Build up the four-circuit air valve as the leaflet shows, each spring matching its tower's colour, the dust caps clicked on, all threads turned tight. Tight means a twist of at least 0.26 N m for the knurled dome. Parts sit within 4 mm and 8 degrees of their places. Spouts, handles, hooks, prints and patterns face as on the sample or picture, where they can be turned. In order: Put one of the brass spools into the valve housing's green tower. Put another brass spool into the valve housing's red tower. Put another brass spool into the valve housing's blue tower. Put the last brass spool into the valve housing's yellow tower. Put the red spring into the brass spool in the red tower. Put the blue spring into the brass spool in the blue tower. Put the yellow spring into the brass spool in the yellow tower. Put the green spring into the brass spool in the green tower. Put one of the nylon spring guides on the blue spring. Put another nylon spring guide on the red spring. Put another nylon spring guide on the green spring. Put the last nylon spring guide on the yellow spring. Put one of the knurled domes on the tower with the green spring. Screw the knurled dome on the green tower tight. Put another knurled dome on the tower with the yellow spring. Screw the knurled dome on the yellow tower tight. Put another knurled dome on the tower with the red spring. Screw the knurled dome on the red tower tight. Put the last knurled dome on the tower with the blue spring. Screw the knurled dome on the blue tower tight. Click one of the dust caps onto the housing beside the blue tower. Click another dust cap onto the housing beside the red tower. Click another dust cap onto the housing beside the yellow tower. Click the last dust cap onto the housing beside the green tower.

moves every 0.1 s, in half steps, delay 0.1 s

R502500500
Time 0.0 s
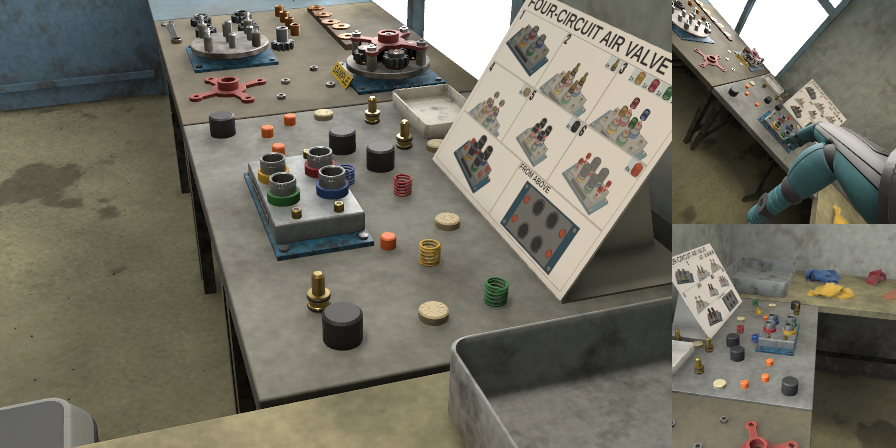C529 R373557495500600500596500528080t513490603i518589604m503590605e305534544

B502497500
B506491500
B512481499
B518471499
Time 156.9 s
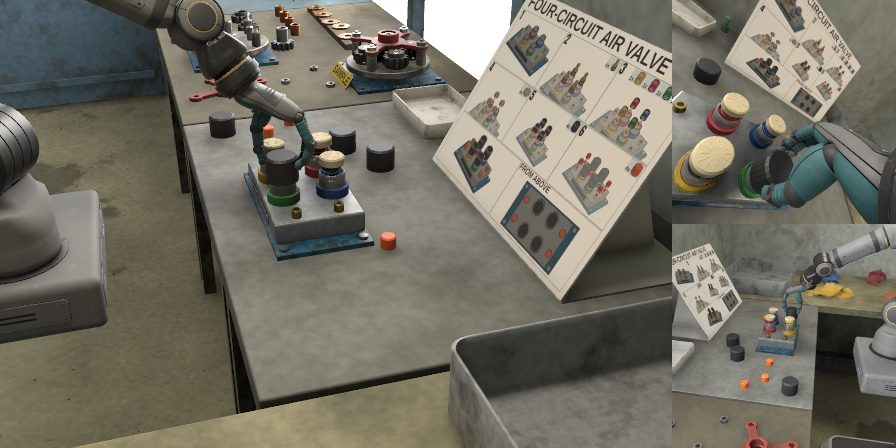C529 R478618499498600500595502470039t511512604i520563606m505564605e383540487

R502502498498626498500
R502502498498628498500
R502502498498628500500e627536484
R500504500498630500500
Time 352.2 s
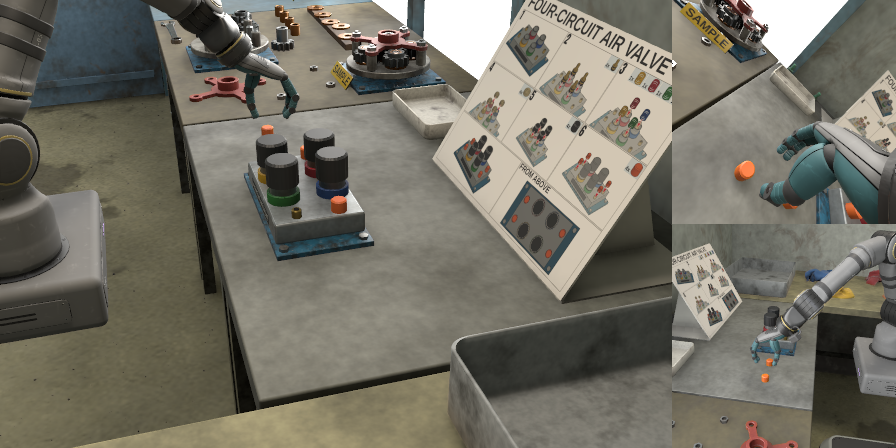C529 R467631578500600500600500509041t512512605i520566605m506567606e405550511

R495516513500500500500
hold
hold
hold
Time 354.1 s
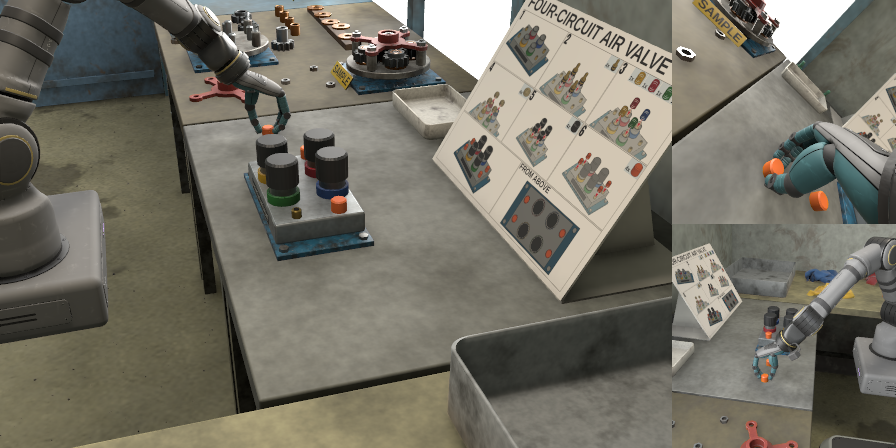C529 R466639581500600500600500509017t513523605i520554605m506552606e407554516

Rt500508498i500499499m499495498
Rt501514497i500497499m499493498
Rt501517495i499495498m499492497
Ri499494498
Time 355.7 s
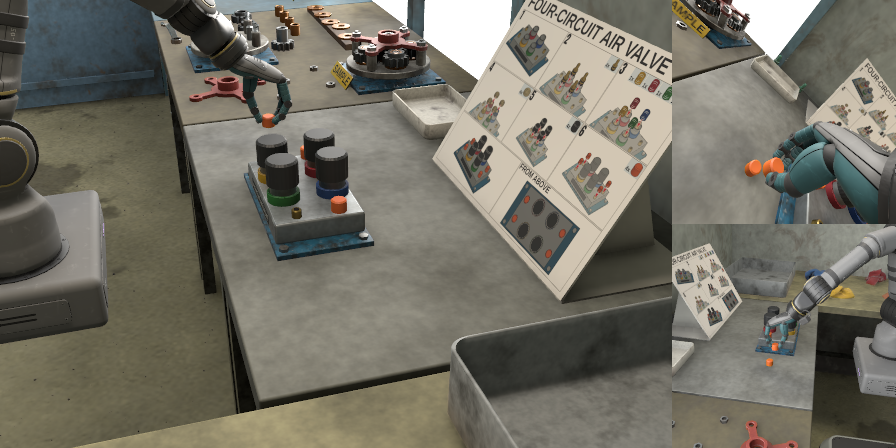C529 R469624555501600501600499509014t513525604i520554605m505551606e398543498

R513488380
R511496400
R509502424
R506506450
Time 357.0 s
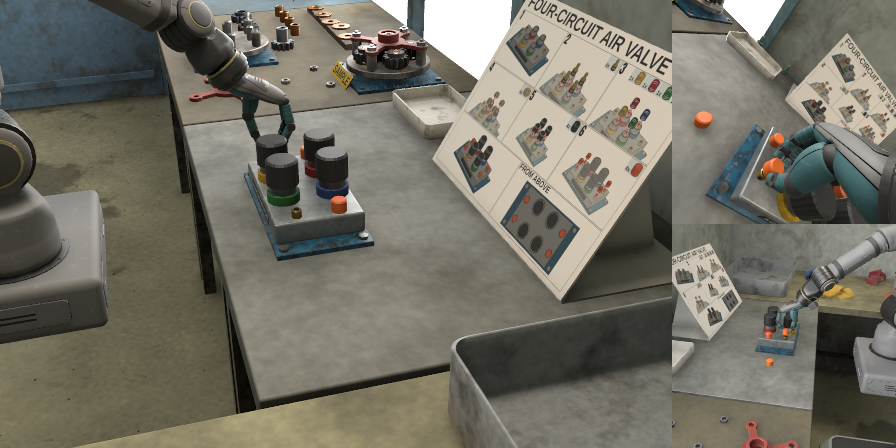C529 R471624531500600500600500509014t512525605i520553605m505551606e388540486

R501504496
R501508496
R500510498
R500512498
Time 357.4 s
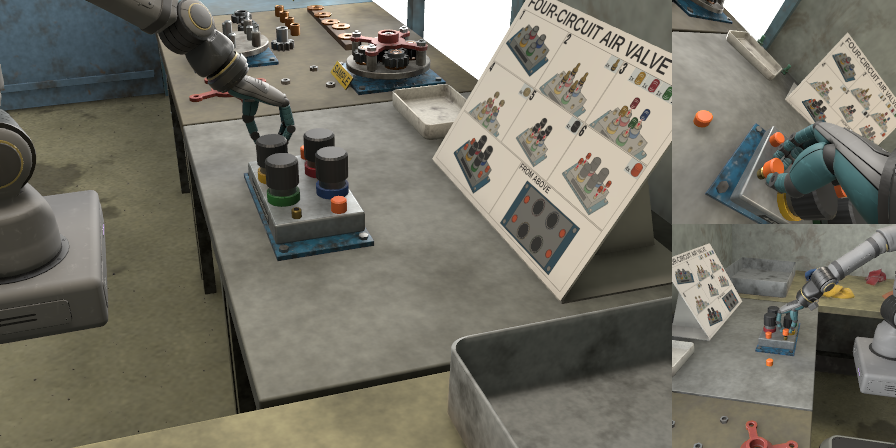C529 R471625530500600500600500509014t512525605i520553605m505551606e388540486

R500512498
R500512498
R500512500
R502512500
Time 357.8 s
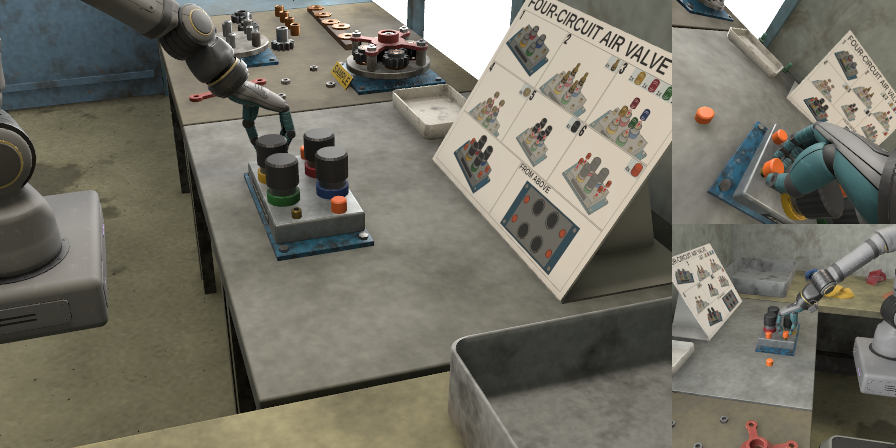C529 R471627530500600500600500509014t512525605i520553605m505551606e389540486

R502512498
R502512498
R500514498
R500514498
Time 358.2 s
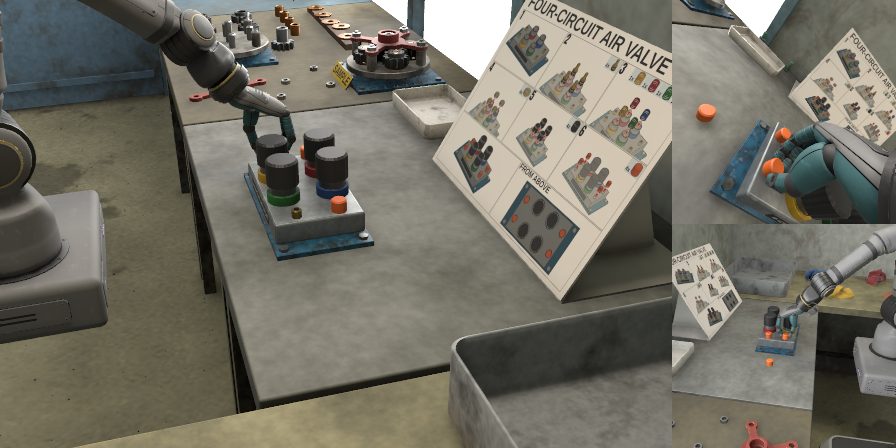C529 R471629530500600500600500509014t512525605i520553605m505551606e390540487

R500514498
R500514498
hold
R502500498500500500500
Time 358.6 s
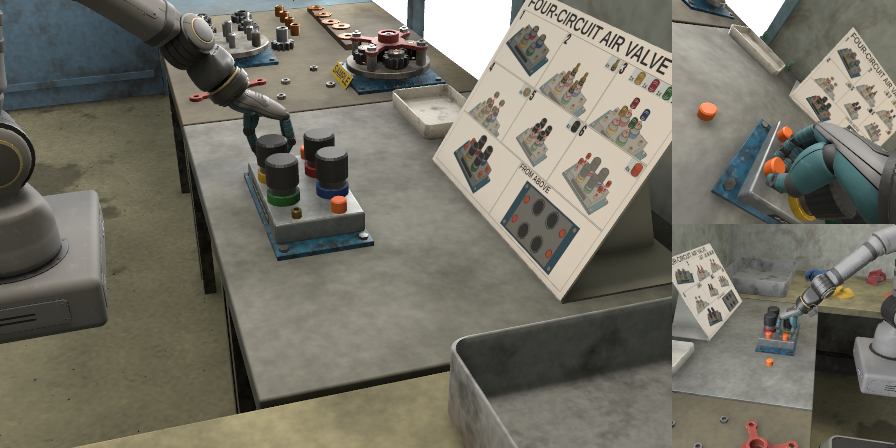C529 R471630530500600501600500509014t512525605i520553605m505550605e391540487

hold
hold
R502502498500500502500
hold
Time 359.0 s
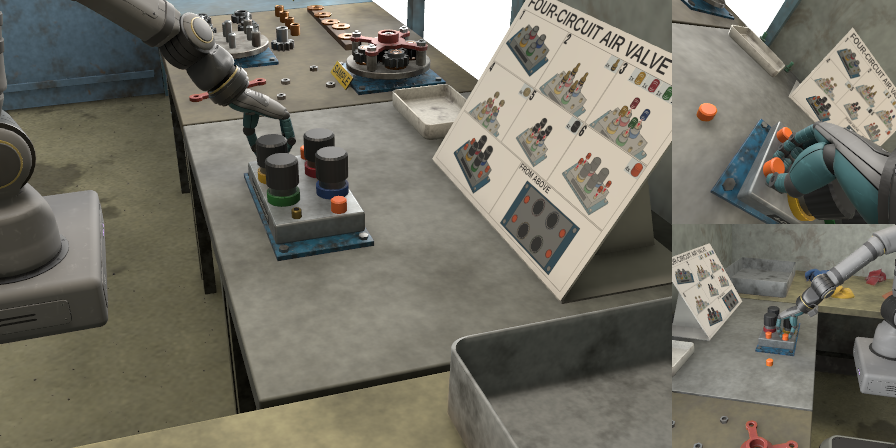C529 R471630530500600501600499509014t512525605i520553605m505550605e391540487

hold
R502500498500500500500
hold
hold
hold
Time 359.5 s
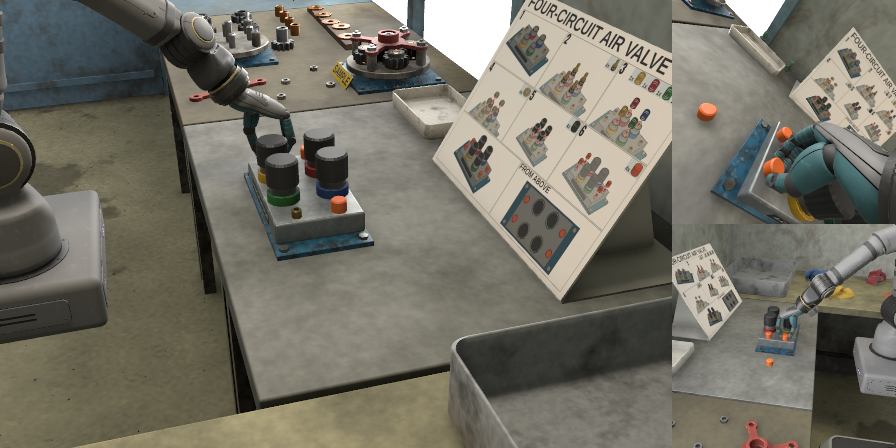C529 R471630530500600501600500509014t512525605i520553605m505550605e391540487

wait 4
Ri499492497m501494498
Rt500508498i499496499m500497499
R500502498500498502500t500501500i500499500m500499500
R500502498500496502500t500499500i500501500m499501500
Rt500499500i500502500m500502500
Rt500498500i500502500m500502500
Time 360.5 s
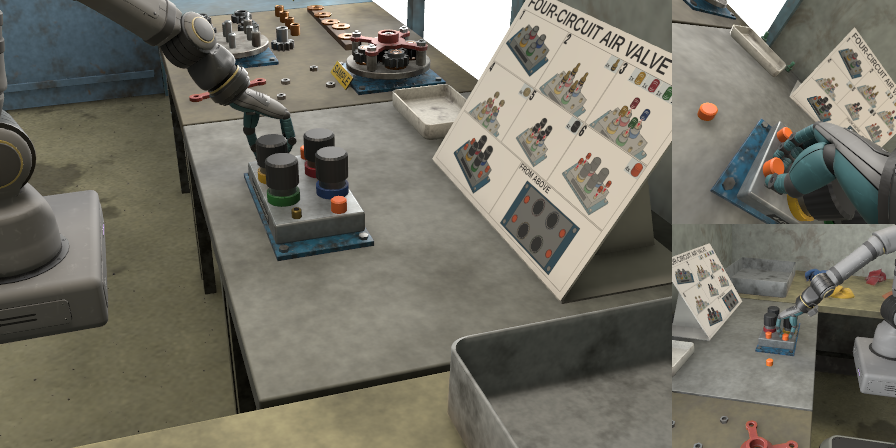C529 R471630530500600500599500511017t512523605i520554605m505552606e391540487

Rt500498500i500503500m500503500
Rt500494500i500506500m500508500
Rt500496500i500505500
Rt500501500i500499500m500502500
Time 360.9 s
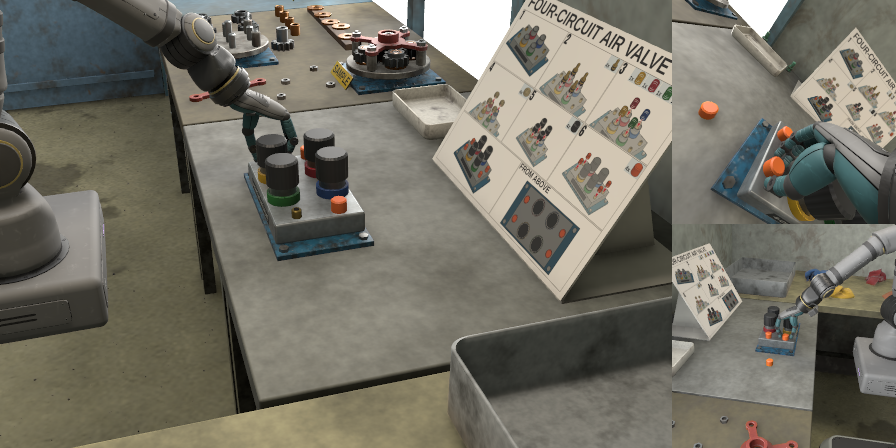C529 R471630530499600500599501511026t512519605i520559605m505557606e391540487

R502492500t500497500i500503500m500504500
R502484502t500493500i500507500m500507500
R502476513i500507500
R501472525
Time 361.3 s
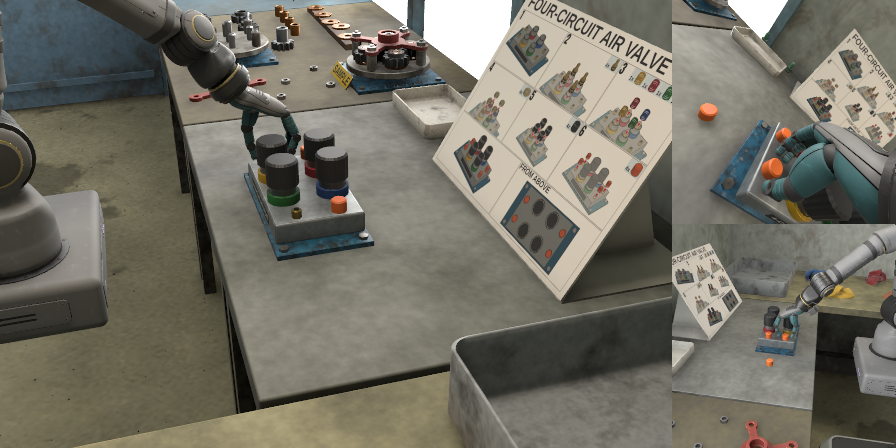C529 R471628531499600500599501511036t512515605i520564606m505564606e390540487

R503480549
R504490574
R504504596500502500500
R503514609
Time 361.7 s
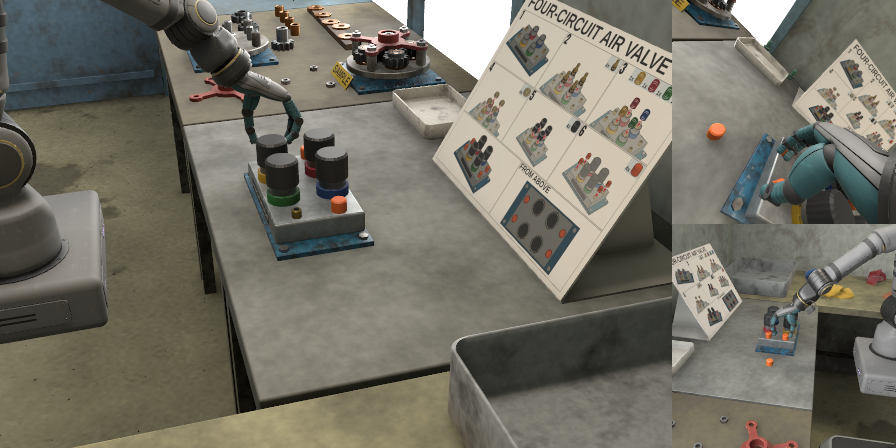C529 R471625540499600500599501511041t512512605i520566606m505566606e392541489

R504524605500502498500
R505532591
R502534565500502498500
R502534541
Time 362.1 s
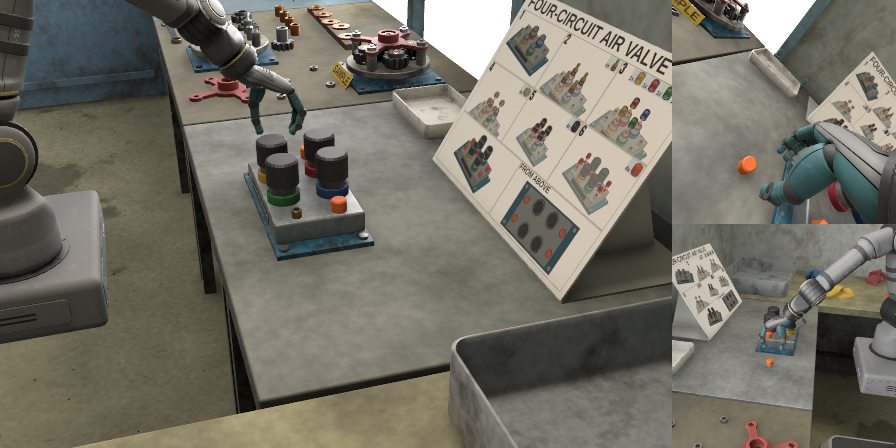C529 R472629557500600500600500510041t512512605i520566606m505566606e400544498

R500526520
R503516507
hold
R502502498
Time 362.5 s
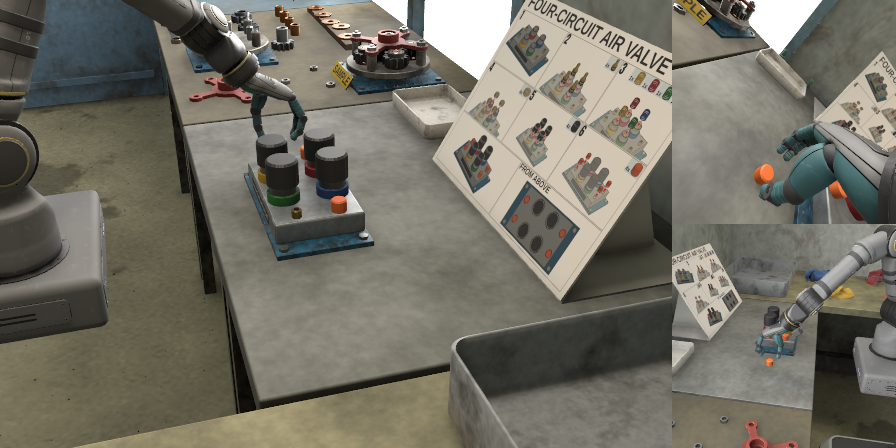C529 R472634561500600500600500509041t512512605i520566606m505566606e404546503

hold
R500500498
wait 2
R500508498t501507500i500495500m500494500
R500518498
R500526498t500507500i500495500m501494500
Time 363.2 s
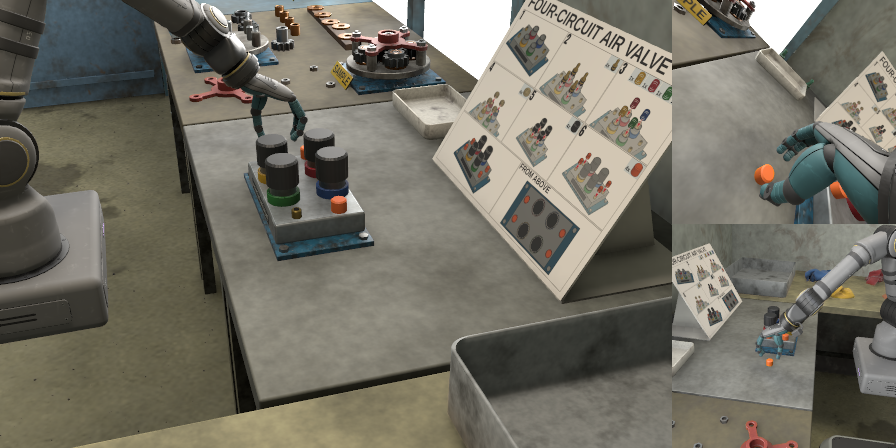C529 R472634561500600500600500509039t512513605i520565606m505565606e404546503

R500526498t500506500i500494500m501494500
R500520498t500506500i500494500m500494500
R500514498t500506499i500494499m500493499
Rt500506499i500494499m500493499
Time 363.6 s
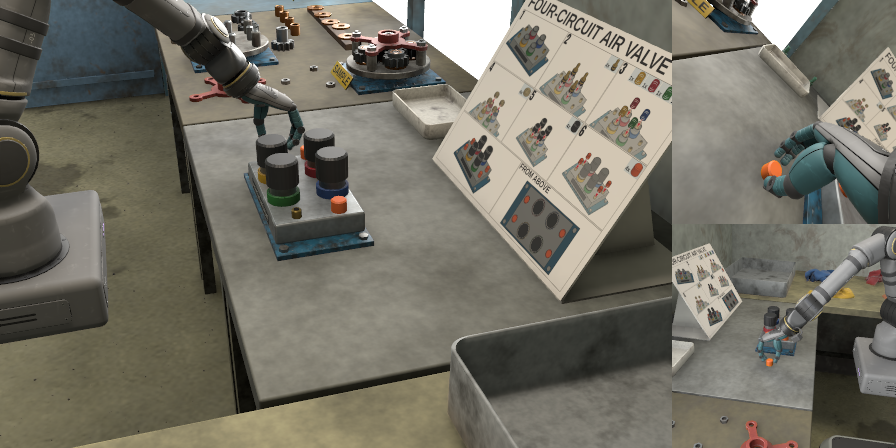C529 R472638561500600500600500509023t513522605i520558606m506557606e405547505

R502504498t500503500i500495500m500496500
Rt500502499i500501500m500499499
Rt500508497i500499499m500497498
Rt501514496i499497499m499495498
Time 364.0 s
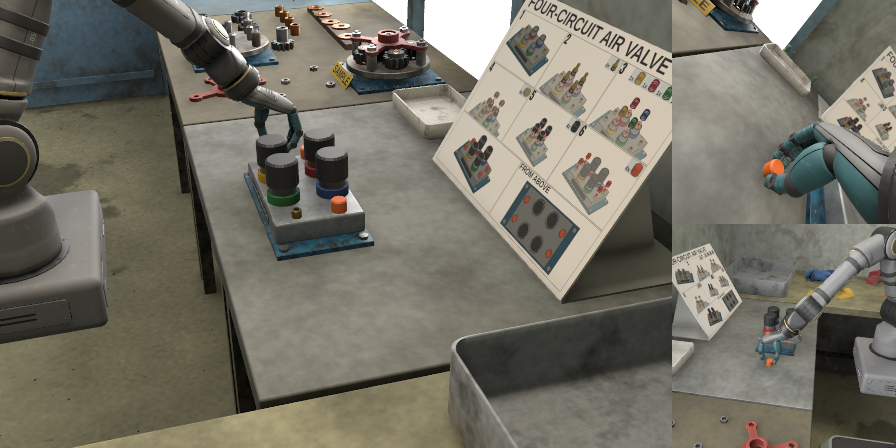C529 R472639561500600500600500509017t513523605i520554605m506553606e405548505

Rt501514496i499495499m499493498
hold
Ri499494498m500493497
hold
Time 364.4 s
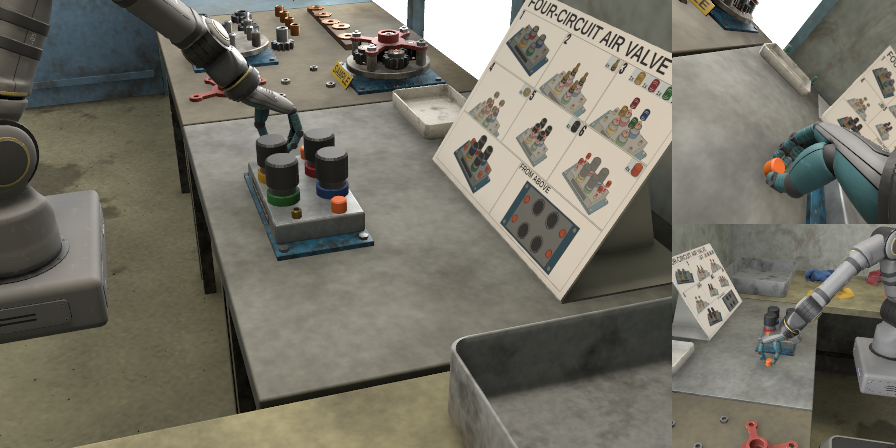C529 R472639561500600500600500509015t513526604i520554605m505553605e405548505

hold
R500492500
R500480498
R501456496500502500500
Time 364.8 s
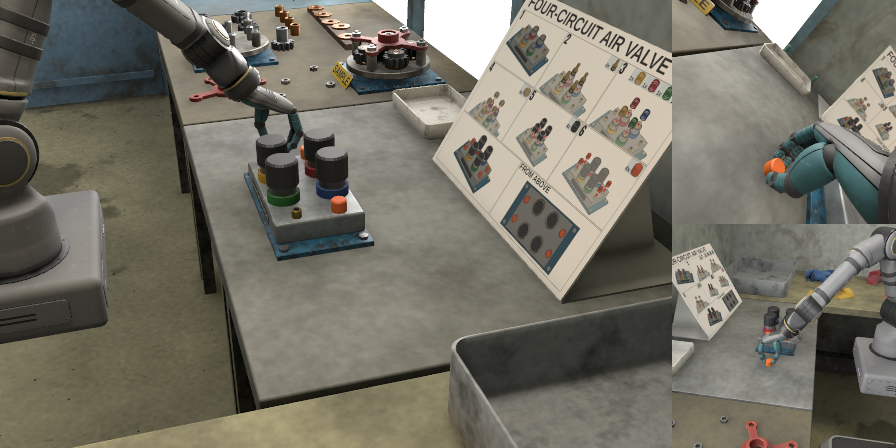C529 R472639561500600500600500509015t513526604i520554605m505553605e405548505

R502432488500504500500
R505410473500508500500
R509398455500512500500
R512400427500512500500
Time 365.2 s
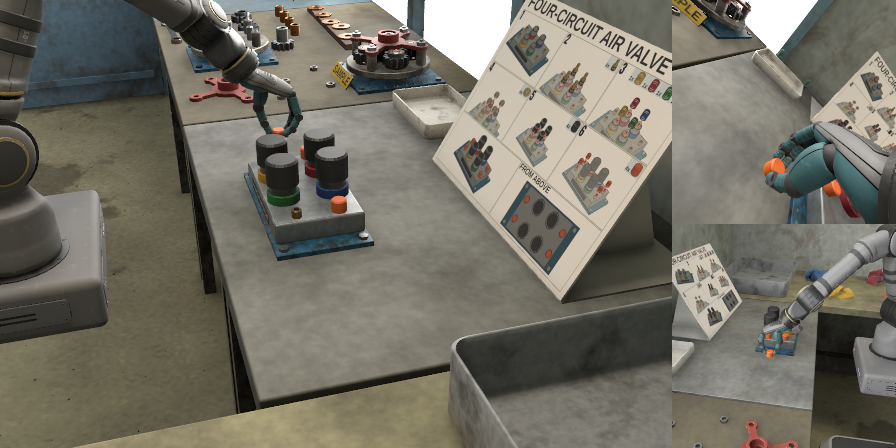C529 R472630559500600500600500507015t513526604i520554605m505553605e402545501

R515412403500514500500
R519436381500514502500
R519454369500514502500
R522468364500514502500
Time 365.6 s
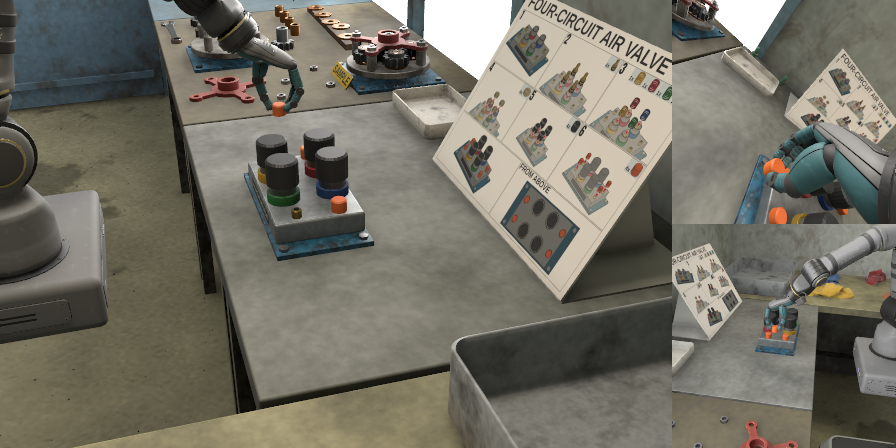C529 R474614545501600500600499499015t513526604i520554605m505553605e394541491

R521474361500512500500
R521476361500512500500t499512497
R523478362498514500500
R523482362498514500500
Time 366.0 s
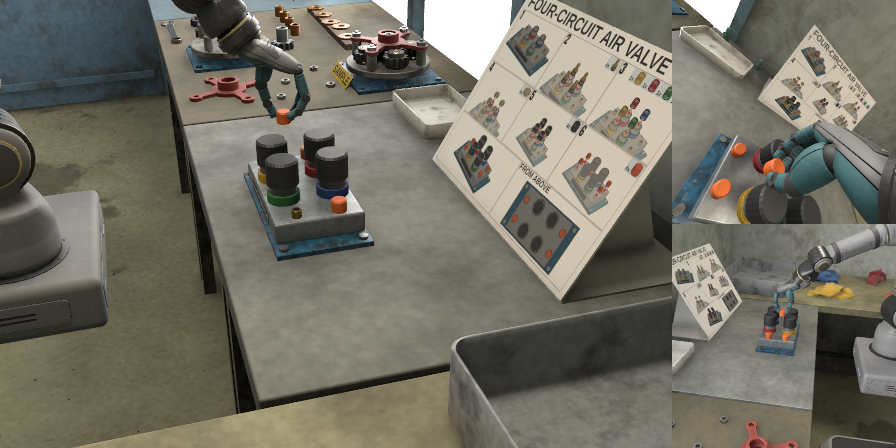C529 R478609521500600501600500492015t513525604i520554605m505553605e386540483

R522492364498514500500
R521514372500514500500
R518538385500514502500
R514562415500514502500
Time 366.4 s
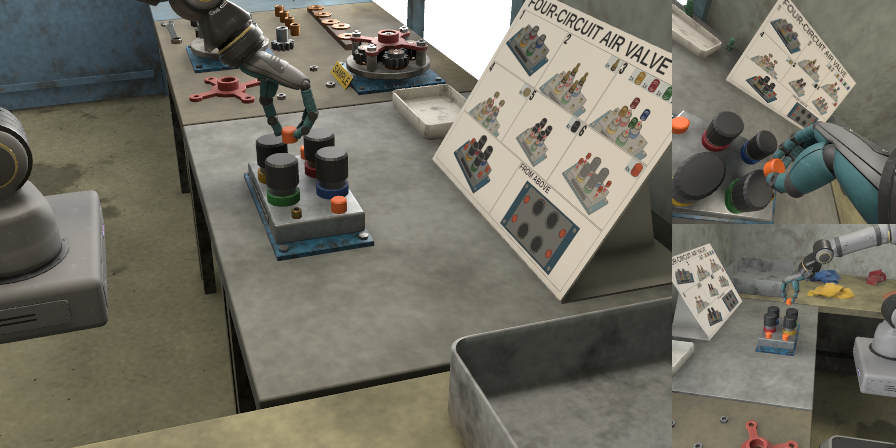C529 R481608498500600500599500484015t512525604i520554605m505553605e382540480

R509574443500512500500
R506570469498510500500
R503556484500508500500
R501536494500506500500
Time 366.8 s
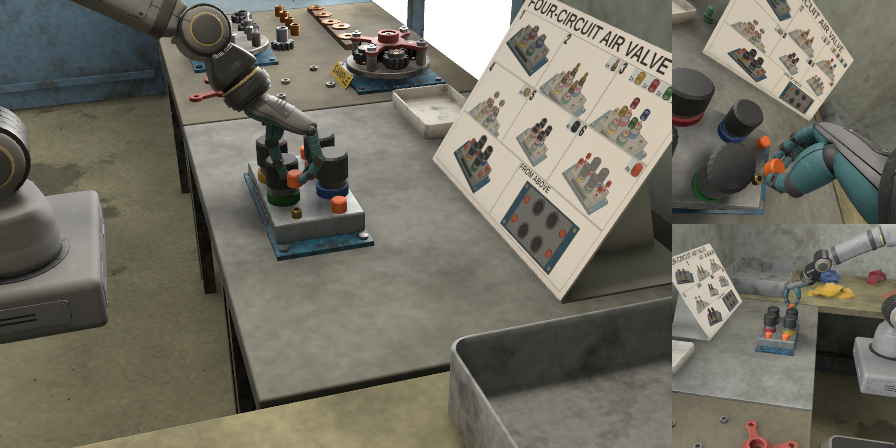C529 R483619486500600500597500477015t512525604i520554605m505553605e386540481

R500520498
hold
R502504500
hold
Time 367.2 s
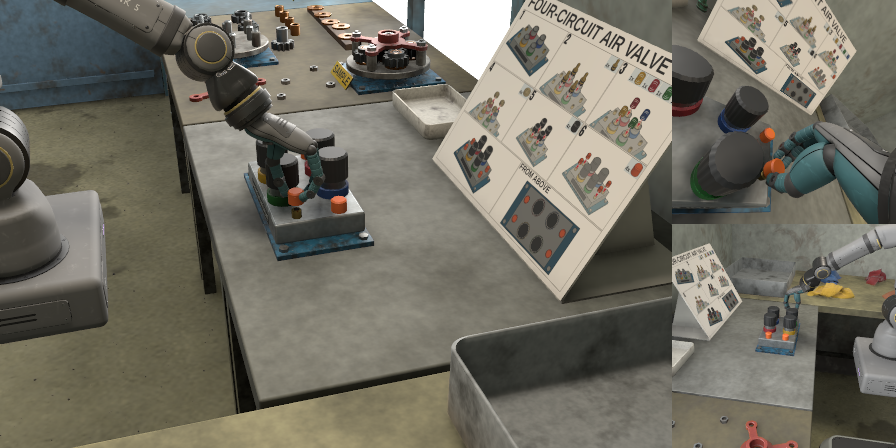C529 R483624486500600500597500474015t512525604i520554605m505553605e388540482

hold
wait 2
R500502498
R500506498
R500510498
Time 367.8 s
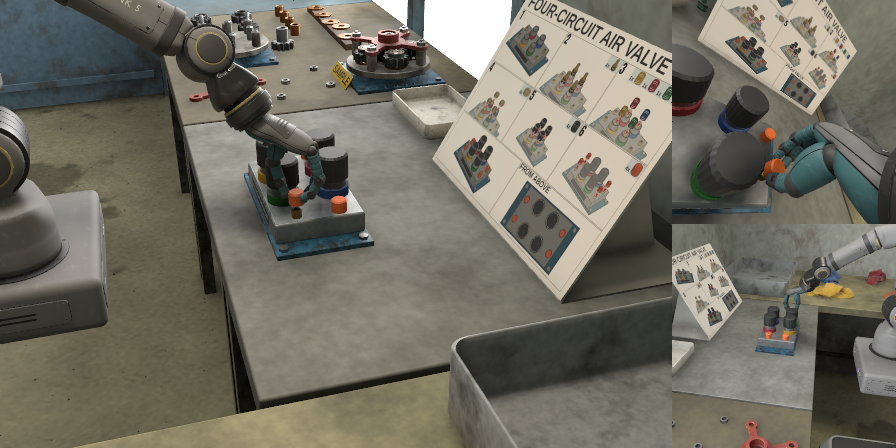C529 R483624486500600500597500474015t512525604i520554605m505553605e388540482

R500512500
R500512500
R500512500
R502512498
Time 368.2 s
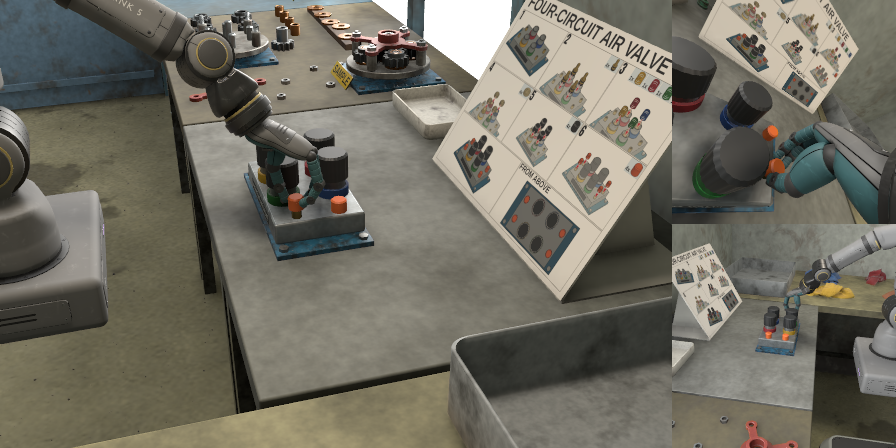C529 R483626486500600500597500474015t512525604i520554605m505553605e389540482

R502512500
R502512500
R500512500
R500514498
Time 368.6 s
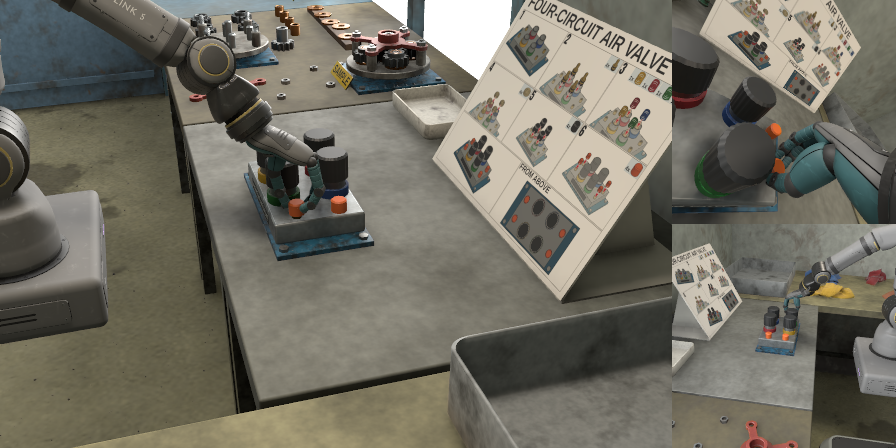C529 R483628486500600500597500474015t512525604i520554605m505553605e390540483

R500514498t501513496m500494498
R502514498
R500516500
hold
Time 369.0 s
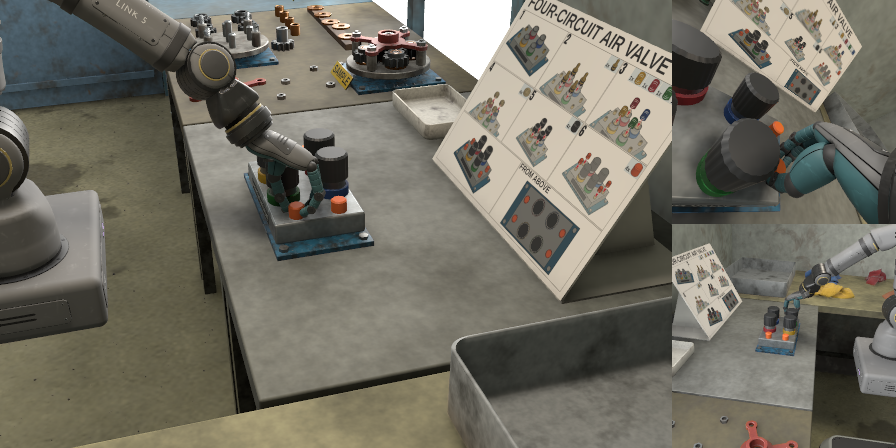C529 R483630486500600500597500474015t512525604i520553605m505553605e391540483

hold
R502510498
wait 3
R502504498500498502500t501506498i500498499m500497499
R502500498500496502500t500501500i500500501m500499500
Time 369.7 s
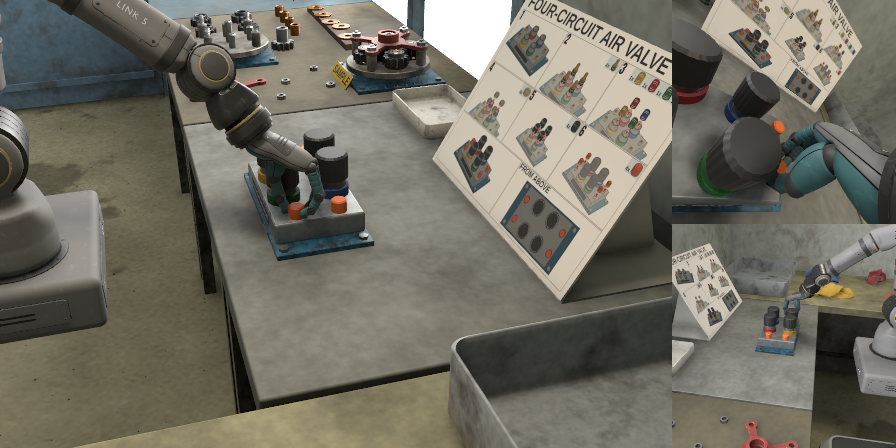C529 R483630486500600500597500474015t512525604i520553604m505553605e392540483

Rt500499500i500501500m500501500
R500500500t500499500i500502500m500502500
Rt500498500i500502500m500503500
Rt500498500i500503500m500503500
Rt500495500i500505500m500506500
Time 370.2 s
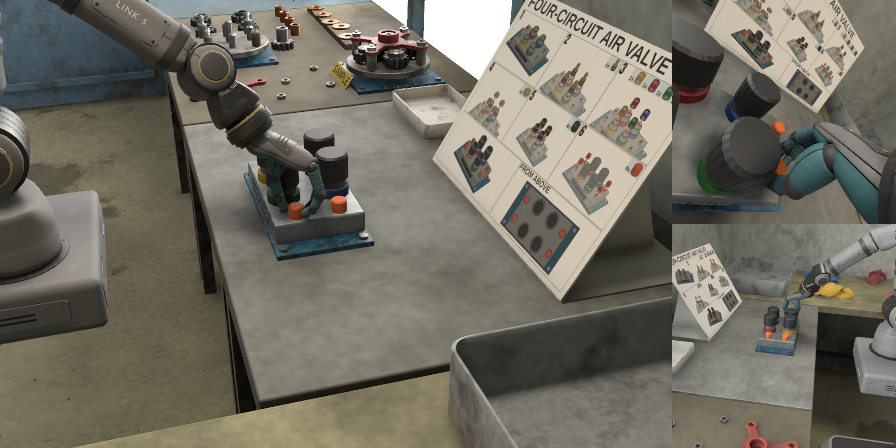C529 R483630486500600500597500476019t512523604i520555605m505555605e391540483

hold
R502498498m500503500
R502492498i500501501
R500478498
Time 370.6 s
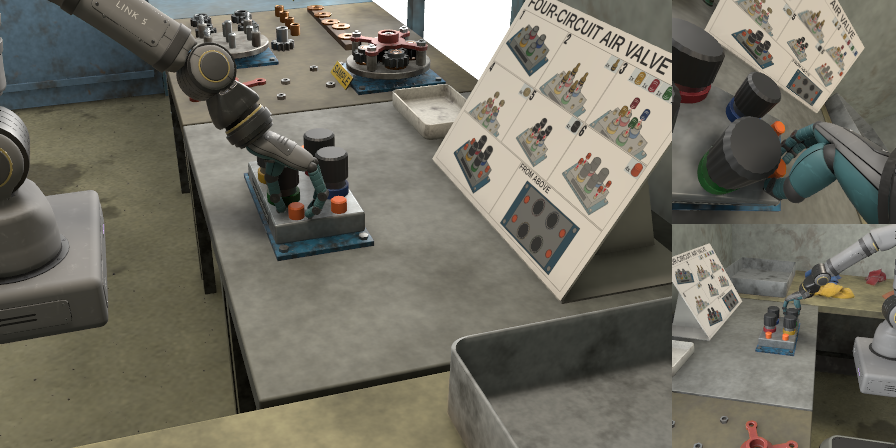C529 R483630486500600500597500476029t512518604i520560605m505560605e391540483

R498460500
R494440499
R489420496
R479408494
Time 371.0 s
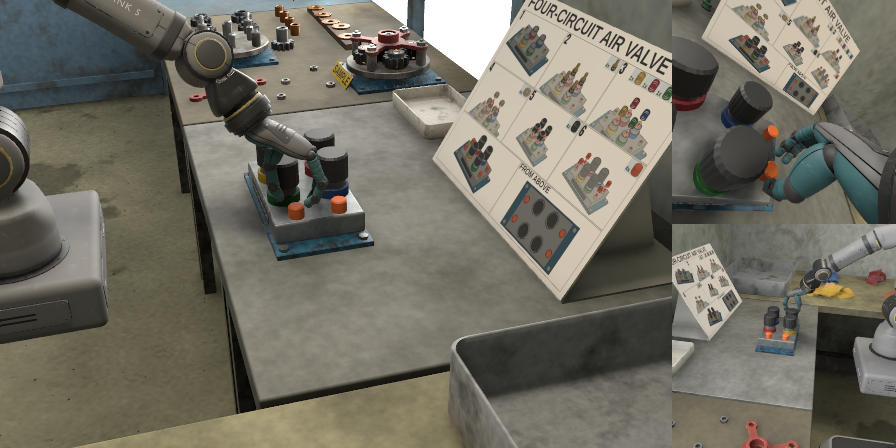C529 R482624486500600500597500476030t512518604i520560606m505560605e388540482

R463406489
R452414487
R446430483
R450448486
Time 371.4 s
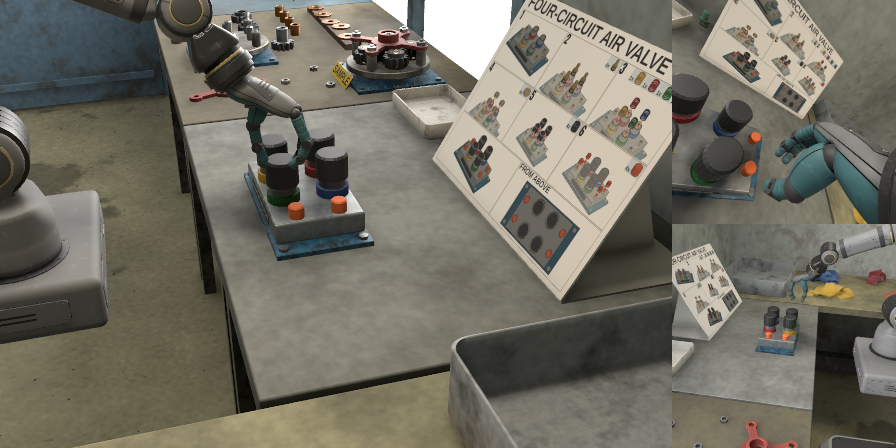C529 R477609484500600500597500476030t512518604i520560606m505560605e376540478

R460464488
R473476493
R485486495
R493492497500500500500
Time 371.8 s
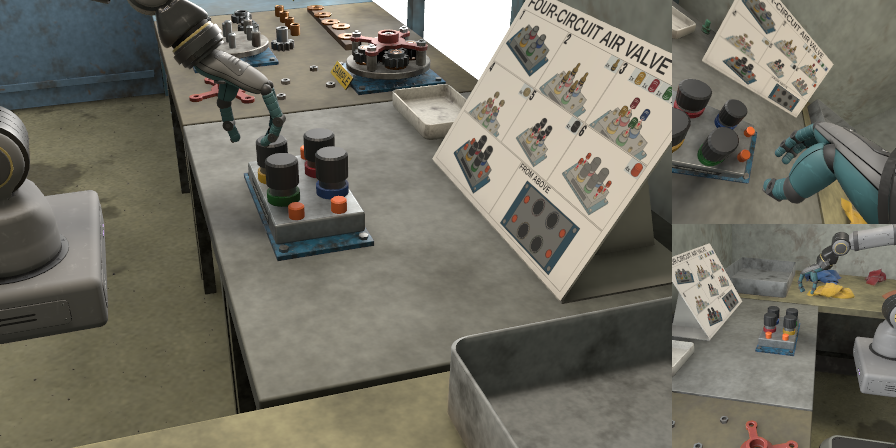C529 R469601482500600500597500476030t512518604i520560606m505560605e367542474

hold
hold
hold
hold
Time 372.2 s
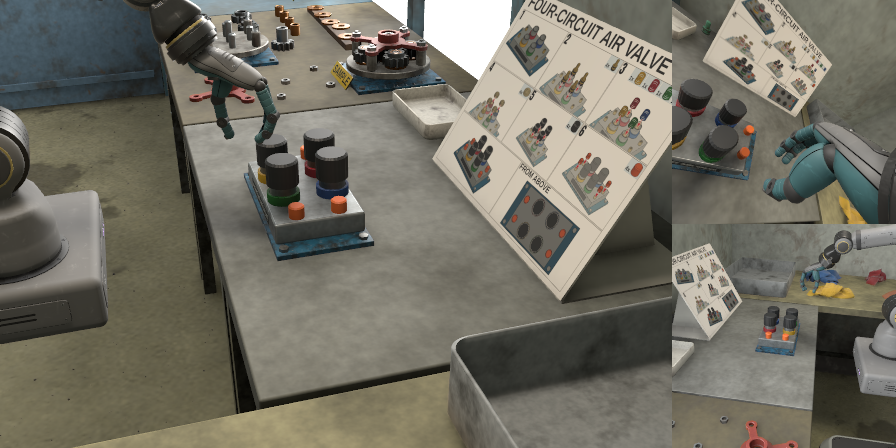C529 R468600482500600500597500476030t512518604i520560606m505560605e365543474

hold
hold
hold
hold
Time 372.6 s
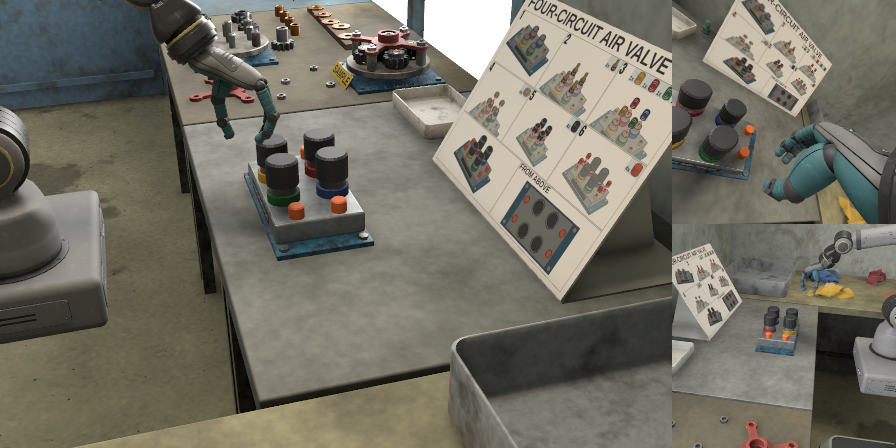C529 R468600482500600500597500476030t512518604i520560606m505560605e365543474

hold
hold
hold
hold
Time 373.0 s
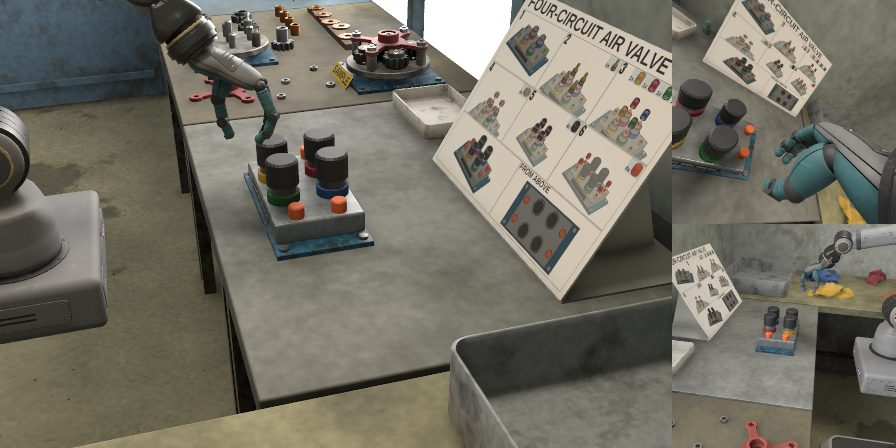C529 R468600482500600500597500476030t512518604i520560606m505560605e365543474

done
